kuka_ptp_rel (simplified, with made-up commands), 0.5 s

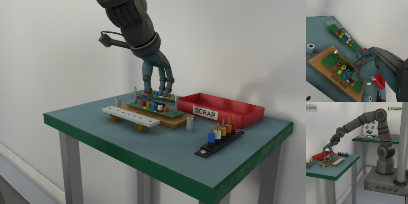R joints 29 6 42 115 -23 26 29, 500 82 54, 0 0 -100, 100 1 0, 34, tips 13 16 104, 20 63 105, 5 63 105. Torso joints 386. Base. Camera 39 -319 206, 72 64 -27, 67 -74 0

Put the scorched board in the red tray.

PTP_REL {A1 -1.90, A2 1.81, A3 -1.70, A4 1.20, A5 -4.90, A6 -2.13, A7 4.47}
GRIP(34.7)
